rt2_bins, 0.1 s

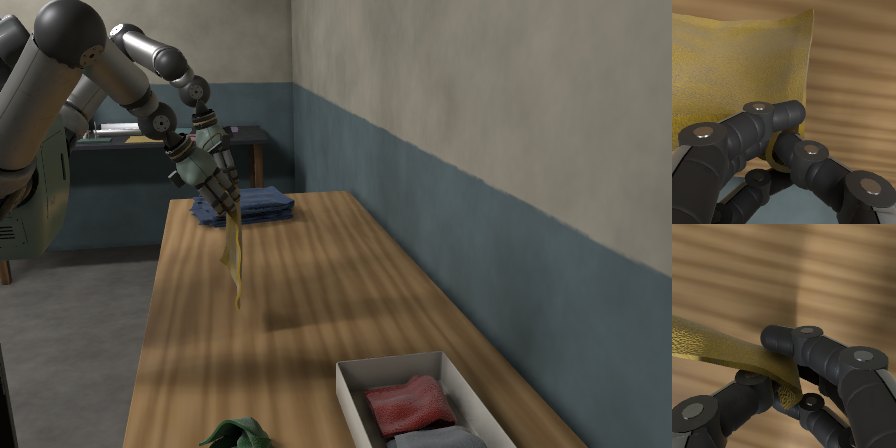R 491 -61 320, 56 17 -81, 28 -96 0, 0, tips 0 -6 145, 23 -4 143, 0 12 148, -23 -3 143. L 497 164 320, 28 0 -96, -2 100 -1, 0, tips 0 3 145, 23 3 144, 0 -14 148, -23 3 144. Base. Camera 458 -1401 674, 19 94 -29, 98 -20 0

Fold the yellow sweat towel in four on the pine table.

0 128 128 128 128 128 128 255 128 128 128 128 128 128 128 128 128 128 128 128 128 128 128 128 128 128 255 128 128 128 128 128 128 128 128 128 128 128 128 128 128 128
